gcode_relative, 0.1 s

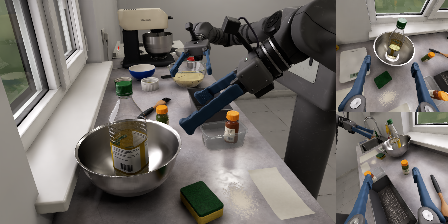R 441 -131 189, 39 83 -41, 87 -47 -14, 124. L 528 297 241, 69 -32 -65, -42 -91 0, 124. Camera 649 771 474, -12 -89 -43, -99 15 -3

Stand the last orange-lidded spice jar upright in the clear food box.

T1 G91 G1 X6.9 Y8.2 Z-6.3 A-1.5 B1.4 C-0.6 S124.0
